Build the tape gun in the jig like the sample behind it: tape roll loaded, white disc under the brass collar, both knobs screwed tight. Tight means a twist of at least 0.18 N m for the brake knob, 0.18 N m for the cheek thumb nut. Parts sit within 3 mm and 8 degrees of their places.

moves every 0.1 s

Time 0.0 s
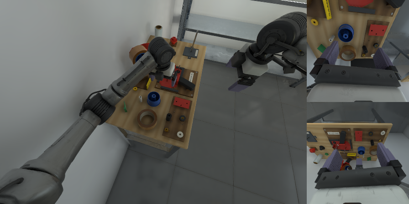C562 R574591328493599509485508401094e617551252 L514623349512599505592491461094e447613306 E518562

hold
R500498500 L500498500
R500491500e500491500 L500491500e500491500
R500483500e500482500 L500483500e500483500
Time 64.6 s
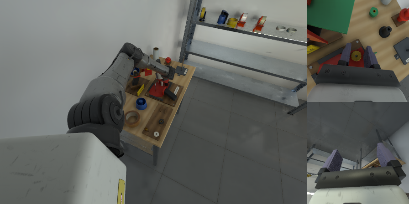C554 R612595200506599510403508477094e558555133 L512675444461567563585499553036e472592382 E586554

L495501495500451501464e539540483
L498500495499467500500
L500500497500486500500
L500500502501512500500
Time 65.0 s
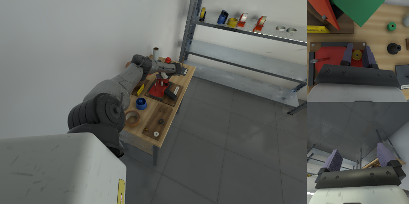C554 R613594199506599510403508475094e560554130 L508674438440567543558500582027e482602372 E586554

L502500504501534500500
L503500505500547500500
L505500505500552500500
L506500504501554500500
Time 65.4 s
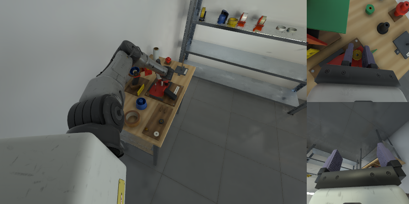C554 R612595200506599510403508477094e558555133 L513675443482567572597499525026e470589382 E586554

L506500502501553500510
L504500500500539501500
L502500500499520501500
L499500501500493501500
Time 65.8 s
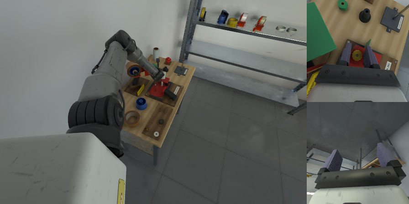C554 R613594199506599510403508475094e560554130 L511674440513567573599499483036e462578379 E586554

L497500501500467500500
L496501499500453500500
L495500497499448500500
L494500496499448500500
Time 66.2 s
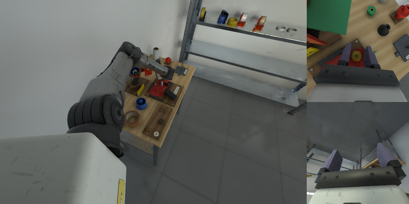C554 R612595200506599510403508477094e558555133 L512674443465567565588499548036e471591382 E586554

L495500496500450501464
L497501495500462501500
L499501496500479500500
L499500501501504500500
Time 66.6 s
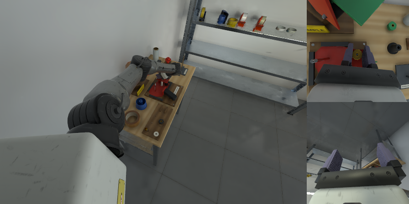C554 R612595200506599510403508477094e558555133 L511675442440567543559500581026e483604377 E586554

L501499505501528500500
L502499506501544501500
L504499506501551501500
L505499505501553500500
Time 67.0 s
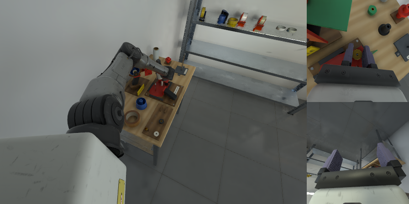C554 R612595200506599510403508477094e558555133 L513675443478567571595499530026e471591382 E586554

L505499504500553500500
L504500501500544501510
L502500500500526501500
L500500501500502501500
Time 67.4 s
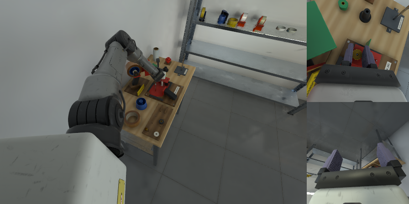C554 R612595200506599510403508477094e558555133 L514675443515567573598499481026e465579384 E586554

L497500502500475501500
L495500501500456500500
L495501497500449500500e521536493
L495501496500448501500e531540490
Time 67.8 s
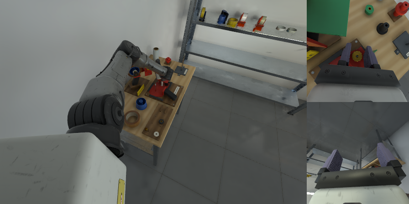C554 R612595200506599510403508477094e558555133 L512675443469567568591499542036e470589382 E586554

L496500496500450500500
L497500496499457500464
L498500496499474500500
L500500499500497501500
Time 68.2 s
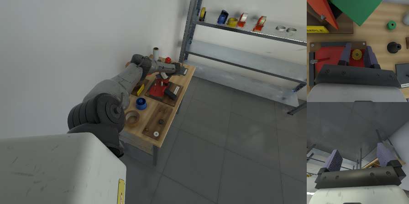C554 R614594199506599510403508475094e560554130 L508674438440568542558500582036e481602373 E586554

L500500504501523501500
L502500505501541500500
L504500505501550500500
L505500504500553500500
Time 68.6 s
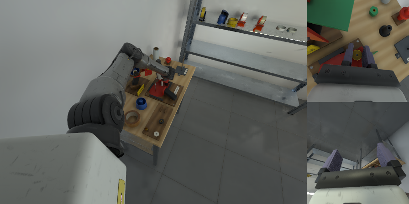C554 R612595200506599510403508477094e558555133 L513675443475567570594500534026e472592382 E586554

L506500503500553500500
L505500501500546500510
L503500500499529501500
L501500500499513501500
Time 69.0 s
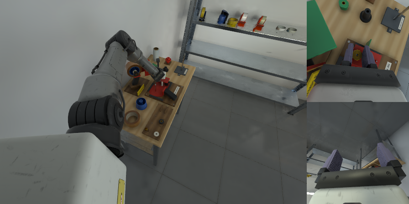C554 R612595200506599510403508477094e558555133 L514675443515567573598499480027e465579384 E586554

L501500500500505501500
hold
hold
hold
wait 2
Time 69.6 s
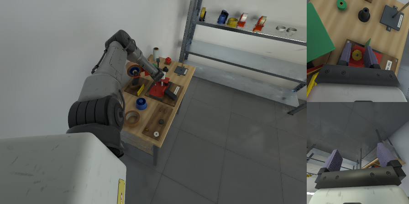C554 R613594199506599510403508475094e560554130 L511674439515567573598500480036e462578379 E586554

L498499501501479499500
L495499502501458499500
L495501499499448500500
L495501497499447500500
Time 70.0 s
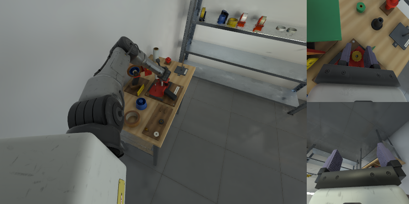C554 R612595200506599510403508477094e558555133 L513675444481567572597499526036e469588383 E586554

L495501496499448500500
L496500495500451500464
L498500495500467500500
L499501497500486501500
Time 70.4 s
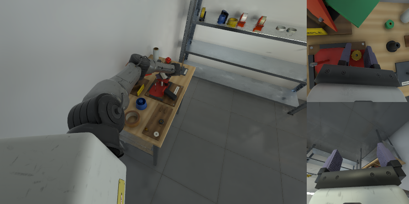C554 R614594199506599510403508475094e560554130 L508674438441567544559500581036e480602373 E586554

L499500502500512501500
L502500504500534500500
L503499504500546500500
L505499504500551500500
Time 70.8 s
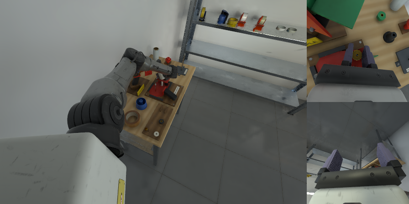C554 R612595200506599510403508477094e558555133 L512675443462567564586500552026e473595381 E586554

L506499503500553500500
L506500502500553500511
L504500500499539500500
L502500499499520501500
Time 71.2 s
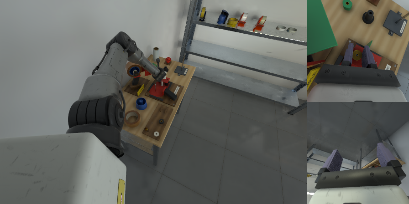C554 R612595200506599510403508477094e558555133 L514675443512567573599499485028e465580384 E586554

L499500500500493501500
L497500501500467500500
L496500500500452500500
L495500498500448500500e526539493
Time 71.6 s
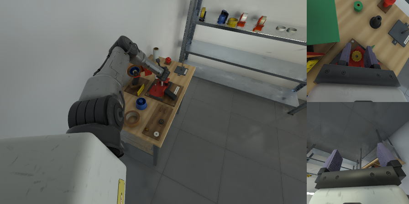C554 R612595200506599510403508477094e558555133 L513675444485567573598499520037e468587383 E586554

L494501496500448500500
L496500496500450500464
L497501495499462500500
L499500496500480500500
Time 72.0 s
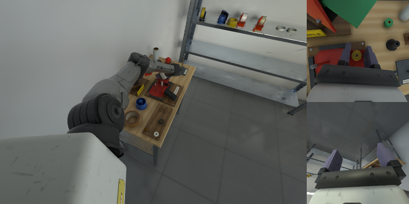C554 R614594199506599510403508475094e560554130 L508674438442568545561500579037e480601373 E586554

L499499501501504501500
L501499504501528500500
L503500505500544500500
L504500505500551500500
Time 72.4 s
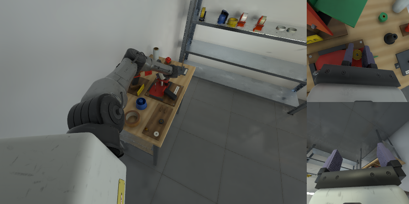C554 R612595200506599510403508477094e558555133 L512675443459567562583500556026e474595381 E586554

L505500504501553500500
L506500503501552500500
L505500502500544501511
L503500501499526501500
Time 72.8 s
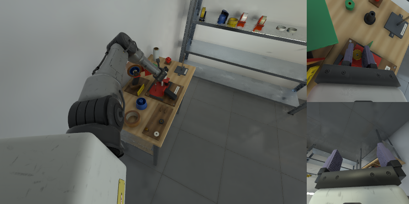C554 R612595200506599510403508477094e558555133 L514675443510567574599499487026e465580384 E586554

L500500501500501501500
L497500501500475501500
L495500501500457500500
L495501498500449500500
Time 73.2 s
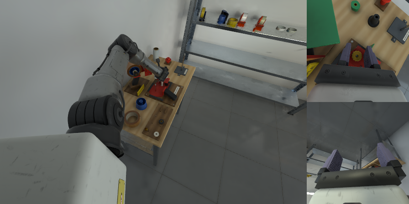C554 R613594199506599510403508475094e560554130 L510674440489567574599499516037e465584378 E586554

L495501497500447501500
L495501496499448500500
L497500495499458500464
L498500496500475501500
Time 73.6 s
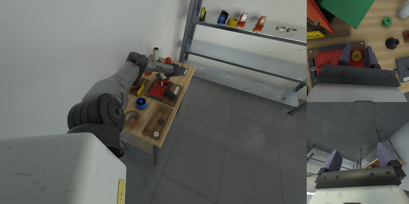C554 R612595200506599510403508477094e558555133 L511675442444568548565500576037e481602378 E586554

L500500499501499501500
L501500503501525500500
L502500505500543500500
L504499505500551500500
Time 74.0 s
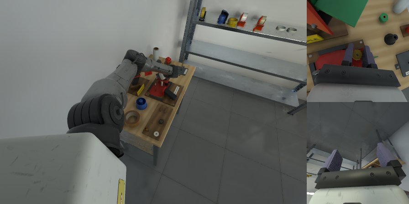C554 R612595200506599510403508477094e558555133 L512675443458567561582500557026e474597380 E586554

L505499504500552500500
L506499503500552500500
L505500502500545500511
L503500500500527501500
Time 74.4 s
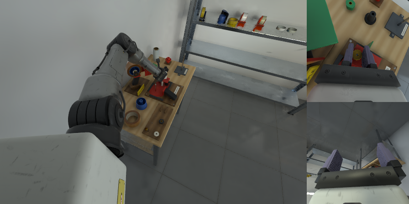C554 R612595200506599510403508477094e558555133 L514675443509567574599499488025e465580384 E586554

L501500500499512501500
hold
hold
hold
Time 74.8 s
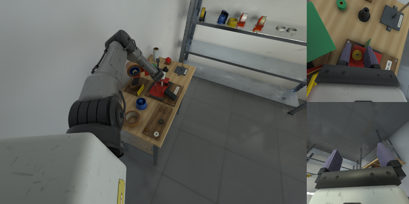C554 R612595200506599510403508477094e558555133 L514675443517567572598500478036e464579384 E586554

hold
hold
hold
L498499502501479500500
L496499502501458500500
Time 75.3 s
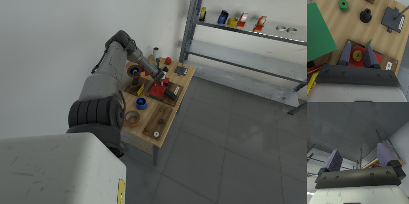C554 R612595201506599510403508477094e558555133 L514675444509567574599500489036e465581384 E586554

L496501498500448500500e520536494
L495501496499447500500
L496500496500448500500
L495501496500452500464
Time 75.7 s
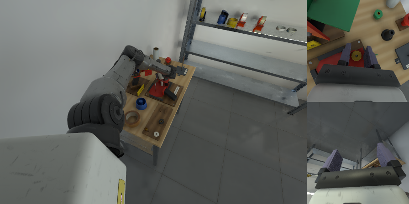C554 R612595201506599510403508477094e558555133 L512675443455567559580500561036e476597380 E586554

L497501495500467500500
L499500497500485500500
L500499502501510500500
L502500505501532500500
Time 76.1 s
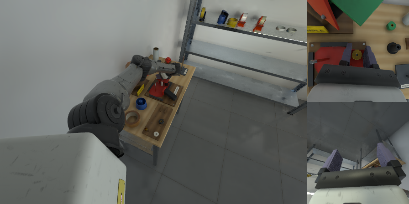C554 R612595200506599510403508477094e558555133 L511675442443567547563499578028e482603377 E586554

L503500505500546500500
L505500505500552500500
L506500504500554501500
L506500503500553501511
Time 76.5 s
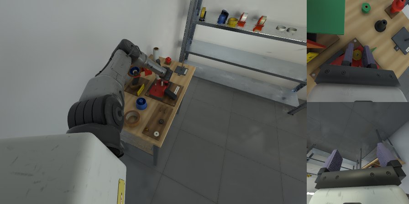C554 R612595200506599510403508477094e558555133 L513675443488567574599499517026e468586383 E586554

L504500501500541501500
L502501499499522501500
L500500501500495501500
L497499501500469500500
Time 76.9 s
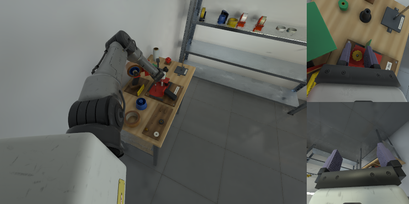C554 R613594199506599510403508475094e560554130 L511674440510567574599500487037e463579379 E586554

L495500499500453500500
L494501498500448500500
L495501496499448500500
L495500496499449500500
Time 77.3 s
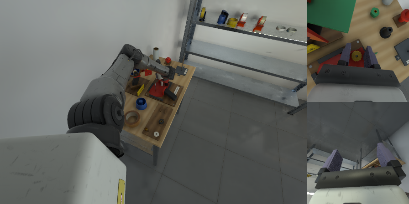C554 R612595200506599510403508477094e558555133 L512675443460567563584499554037e473596381 E586554

L497500495500460500464
L499501496500478501500
L500500500500502501500
L501500504501526500500
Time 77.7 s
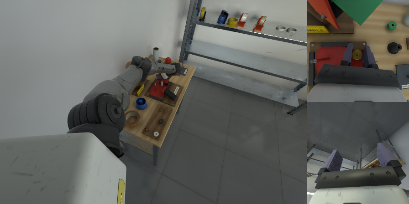C554 R612595200506599510403508477094e558555133 L511675442442567545561500579026e482604377 E586554

L502499506501542500500
L503499506501550500500
L505499505501553500500
L505499504501553500500
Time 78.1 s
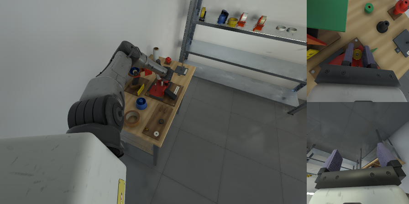C554 R612595200506599510403508477094e558555133 L513675443483567572597499523026e468588383 E586554

L505499503500545500511
L503500501500528501500
L501500502500505501500
L498499502501477501500
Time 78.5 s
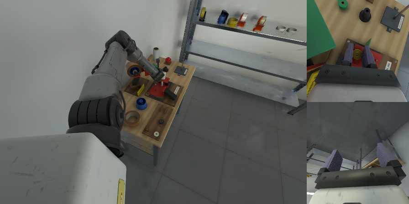C554 R612595200506599510403508477094e558555133 L514675443514567573598499483026e465580384 E586554

L496499502501458501500
L495501498499450500500e521537494
L494501497499448500500
L496500497500449500500
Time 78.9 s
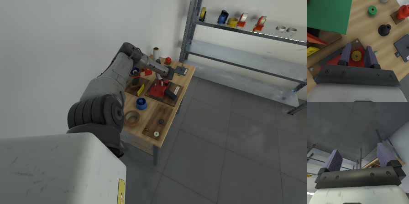C554 R612595200506599510403508477094e558555133 L512675444464567565587499548037e472594381 E586554

L496501495500456500464
L498501495500473501500
L499500499500494501500
L500499503501520500500
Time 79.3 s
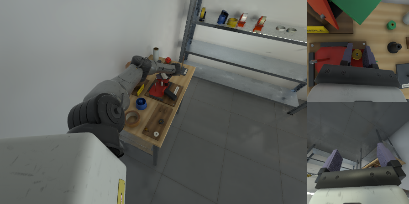C554 R612595200506599510403508477094e558556133 L511675442441567545561500579027e483604377 E586554

L502499505501540500500
L503499506501550500500
L504499505501553500500
L505499504501553500500
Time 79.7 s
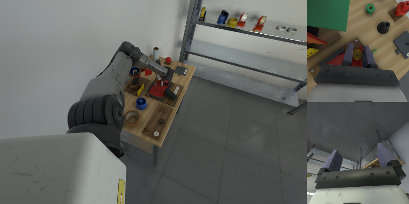C554 R612595200506599510403508477094e558555133 L513675443482567572597499526026e468588383 E586554

L505499503500547501510
L503500501500531501500
L501500500500514501500
L500500500500505501500
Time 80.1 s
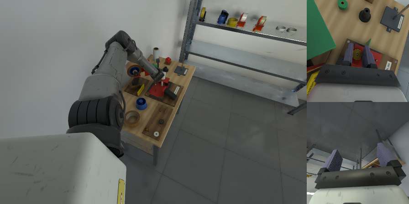C554 R612595200506599510403508477094e558556133 L514675443516567573598499479026e465579384 E586554

hold
L500500500
hold
hold
hold
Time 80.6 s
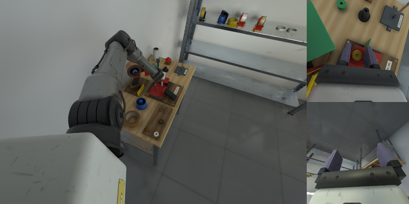C554 R612595200506599510403508477094e558555133 L514675443517567572598500478036e464579384 E586554

L498499501500479500500
L496499502500457500500
L495501498500447500500
L494501496500445500500
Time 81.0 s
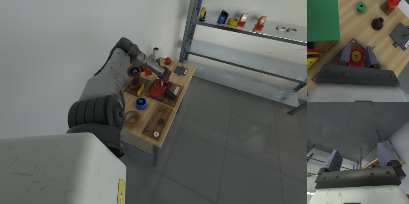C554 R614594199506599510403508475094e560554130 L509674440479567572596499529036e466588378 E586554

L495501496499448500500e535542487
L496501496499452500464
L498500496500466500500
L499501496500483501500
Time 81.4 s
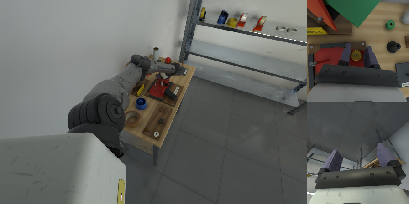C554 R614594199506599510403508475094e560554130 L508674438440568542557500582036e481603372 E586554

L500500501501506501500
L502499504501528500500
L502499505501542500500
L504499506500550500500
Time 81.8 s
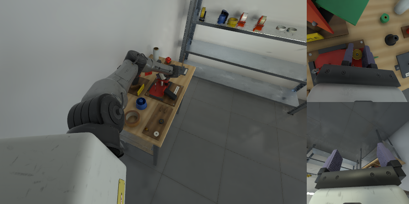C554 R612595200506599510403508477094e558555133 L512675442456567560580500560026e475597380 E586554

L505499505500554500500
L506499504500555500500
L505499502500547501510
L503499500500529501500
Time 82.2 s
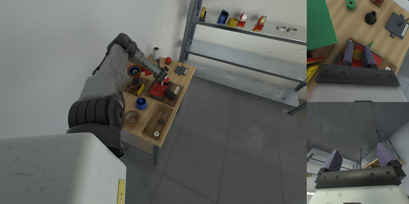C554 R612595200506599510403508477094e558555133 L514675443509567574599499489026e465581384 E586554

L501499501500505501500
L498499502500476500500
L496500500500456500500
L494501497500447500500
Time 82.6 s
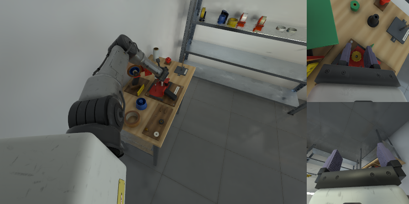C554 R613594199506599510403508475094e560554130 L510674440489567574599499515036e465584378 E586554

L494501496500446500500
L495501496499449500500
L496501495499456501464
L498500496500472501500
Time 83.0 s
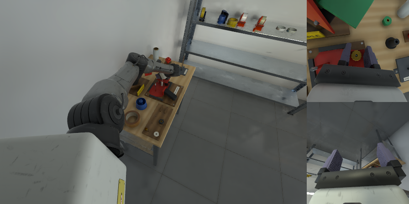C554 R612595200506599510403508477094e558555133 L511675443444567548564500576036e481603377 E586554

L500500498501491500500
L500500503501516500500
L501500505500536500500e466469516
L503499506500547500500e464458517
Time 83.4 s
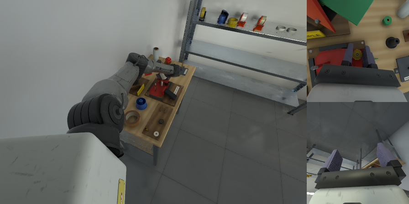C554 R612595200506599510403508477094e558555133 L512675442452567556576500565026e477599379 E586554

L504499505501552500500
L505499504501554500500
L506499503500553501510
L504500501500538501500
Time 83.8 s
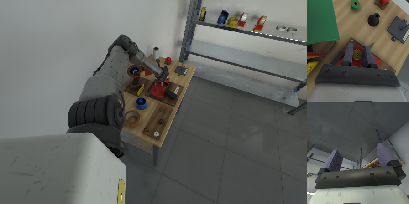C554 R612595200506599510403508477094e558555133 L514675443504567574600499495026e466582384 E586554

L502500500500518501500
L499500501500490501500
L496500502500465500500
L496501499500451500500
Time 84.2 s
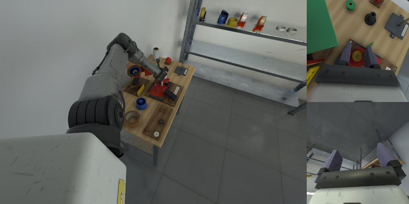C554 R613594199506599510403508475094e560554130 L510674440496567575600499506036e464582379 E586554

L495500497499447500500
L495500496499448500500
L495500496500451500464
L497501495500464501500
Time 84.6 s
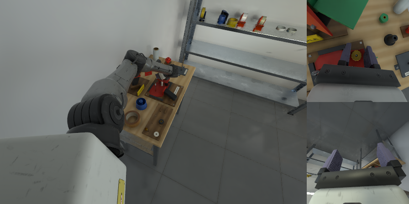C554 R613594199506599510403508475094e560554130 L508674439447567551569499573036e476600374 E586554

L499501497500482501500
L500500502501507501500
L501499505501530500500
L502499505501545500500
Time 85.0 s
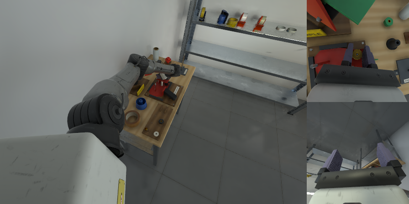C554 R612595200506599510403508477094e558555133 L512675442449567554573500569026e478601379 E586554

L504499506500551500500
L505499505500553500500
L506499504500553500500
L505500501500543501510
